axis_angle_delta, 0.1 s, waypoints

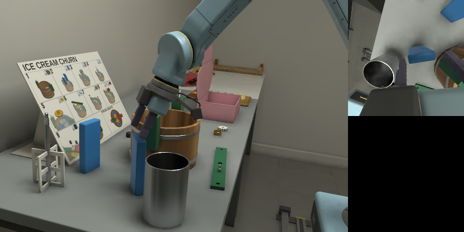R 568 0 161, 31 21 -93, 58 -81 1, 72. Base. Camera 319 650 407, 26 -92 -28, -95 -29 7

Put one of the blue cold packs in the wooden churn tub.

position: 0.0 0.0 -1.7; rotation: -0.41 0.75 -0.52 0.8
